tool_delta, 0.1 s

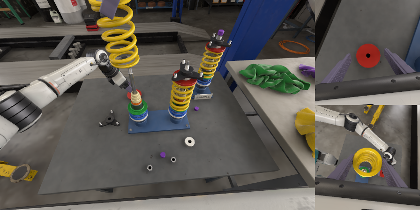R -96 74 323, -57 82 -9, -16 0 99, 80. L -140 507 505, 36 90 24, 55 0 -83, 100. Base. Head -3 52. Camera 1284, 0 79 61, 100 0 0

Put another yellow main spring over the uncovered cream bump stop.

R489501499502500497491 L500500499500500500500 B500500500
